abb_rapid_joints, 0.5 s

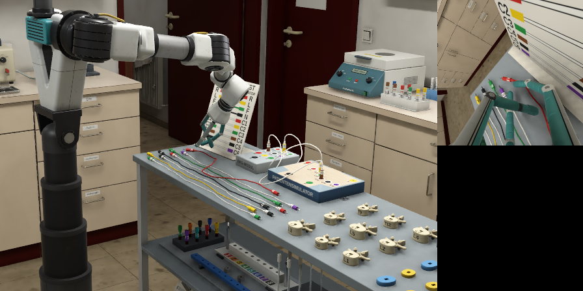R joints 83 8 -112 59 134 -46 109, 631 144 46, -11 61 -79, 14 -78 -62, 43, tips 0 53 154, 14 7 200, -13 7 199. Torso joints 486. Base. Camera -838 -1829 763, 60 75 -28, 79 -62 2
MoveAbsJ [82.7,7.6,-111.8,59.3,134.4,-46.4,109.4], vmax, fine, tool0;
g_MoveTo 42.8;
Set_thumb [0.0,53.2,154.0];
Set_index [13.5,7.3,199.6];
Set_middle [-13.0,7.0,199.2];
Set_torso [486.5];
Set_base [0.0,0.0,0.0];

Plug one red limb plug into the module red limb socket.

MoveAbsJ [75.4,-4.1,-103.5,34.6,131.8,-61.7,94.8], vmax, fine, tool0;
g_MoveTo 42.6;
Set_thumb [0.0,53.1,154.1];
Set_index [13.4,7.4,199.7];
Set_middle [-13.2,7.2,199.2];
Set_base [-0.1,0.1,0.0];
